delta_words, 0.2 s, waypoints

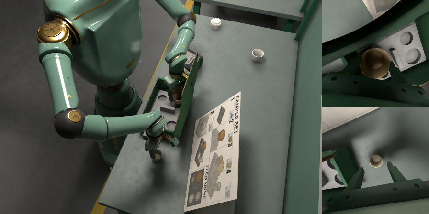R -39 1069 520, 0 100 0, -29 0 -96, 66. L 65 1069 791, 8 99 -15, -85 0 -52, 75. Base. Camera 1155, -1 83 56, 100 2 0

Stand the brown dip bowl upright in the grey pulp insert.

R tipaway 0 L left 1 down 27 away 1 tipaway 0 close 1 B500500500
